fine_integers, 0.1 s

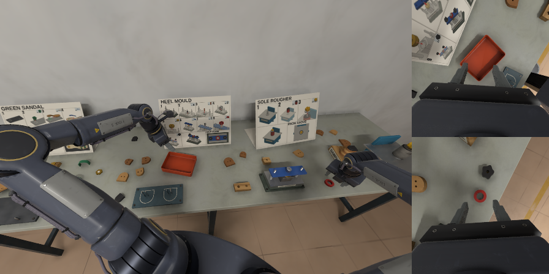R 574 -451 74, 30 -23 -93, -60 -80 0, 58. L 456 335 179, 24 -25 -94, -72 -70 0, 58. Base. Camera 50 25 711, 67 21 -71, 30 -95 0
57432,-45097,7409,28148,-9389,5438,5762,45631,33463,17879,27328,-11518,4889,5779,0,0,0

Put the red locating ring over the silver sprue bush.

57567,-45232,6967,28149,-9394,5435,5762,45634,33458,17878,27323,-11515,4891,5779,-3,-20,-3
